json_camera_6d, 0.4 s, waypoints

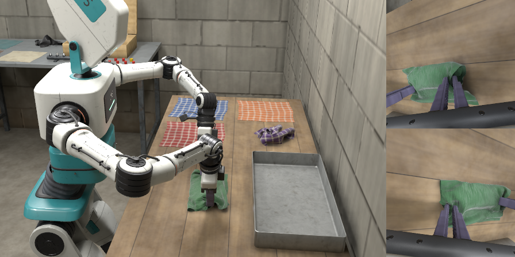R 58 241 1537, 3 73 68, 9 -68 73, 10. L 39 158 1689, -4 100 7, 9 -7 99, 12. Base. Camera 876, 0 -91 -41
{"right": {"position": [0.058, 0.241, 1.537], "rotation": [-0.995, -0.041, 0.091, 0.095, -0.681, 0.726], "gripper": 0.010}, "left": {"position": [0.039, 0.158, 1.689], "rotation": [-0.995, -0.044, 0.090, 0.093, -0.068, 0.993], "gripper": 0.012}, "base": [0.000, 0.000, 0.000]}

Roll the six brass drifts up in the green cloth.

{"right": {"position": [0.058, 0.238, 1.539], "rotation": [-0.995, -0.041, 0.091, 0.095, -0.682, 0.725], "gripper": 0.005}, "left": {"position": [0.039, 0.157, 1.686], "rotation": [-0.995, -0.043, 0.091, 0.094, -0.070, 0.993], "gripper": 0.006}, "base": [0.000, 0.000, 0.000]}
